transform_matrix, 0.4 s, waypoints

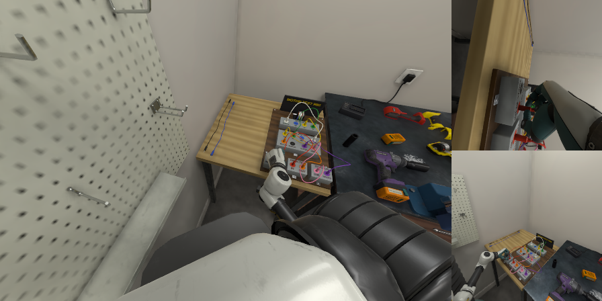R 326 -424 62, 12 -81 -58, 99 7 11, 0, tips 16 37 105, 18 57 109, 6 45 63, -10 43 56, -22 42 50. Base. Head -22 53. Camera 57 -30 666, 55 -22 -80, -37 -93 0
matrix: 0.050 0.991 0.120 0.326 0.585 0.069 -0.808 -0.424 -0.810 0.111 -0.576 0.062; gripper: 0.000; thumb: 0.016 0.037 0.105; index: 0.018 0.057 0.109; middle: 0.006 0.045 0.063; ring: -0.010 0.043 0.056; little: -0.022 0.042 0.050
base: 0.000 0.000 0.000
head: -0.382 0.931

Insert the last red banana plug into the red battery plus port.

matrix: 0.009 0.986 0.167 0.326 0.588 0.129 -0.798 -0.424 -0.809 0.105 -0.579 0.054; thumb: 0.021 0.060 0.088; index: 0.024 0.033 0.089
